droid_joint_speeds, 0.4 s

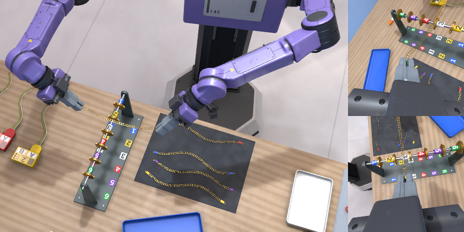R joints 112 67 73 62 98 113 61, 554 -435 258, 12 63 -77, 98 -18 0, 3. L joints 119 2 64 76 -59 -32 -9, 598 -176 256, 44 -62 -65, -89 -19 -42, 3. Torso joints 713. Camera 1214 -89 1524, -46 -4 -88, -13 99 2

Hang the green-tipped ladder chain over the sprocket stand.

[-0.04, -0.14, -0.07, -0.40, -0.04, 0.21, -0.34, 1.00, -0.10, -0.19, 0.07, -0.27, 0.00, -0.08, 0.00, 1.00, 0.002]
